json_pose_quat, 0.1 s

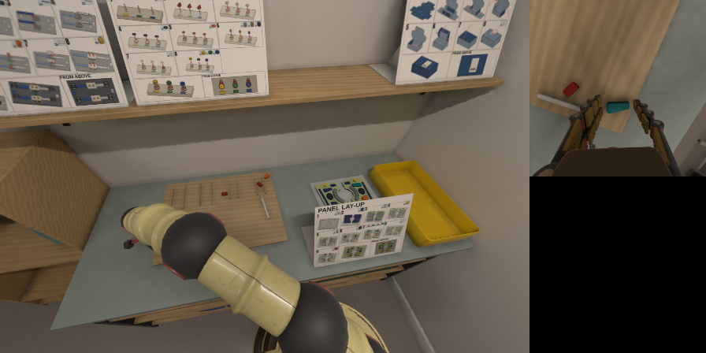R 254 680 56, 0 0 -100, -71 -70 0, 64. Base. Camera 50 216 903, 63 12 -77, 19 -98 1
{"arm": {"position": [0.254, 0.680, 0.056], "rotation": [0.001, 0.923, -0.385, 0.000], "gripper": 0.064}, "base": [0.000, 0.000, 0.000]}

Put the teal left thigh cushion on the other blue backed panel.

{"arm": {"position": [0.251, 0.683, 0.048], "rotation": [0.000, 0.923, -0.385, 0.000]}}
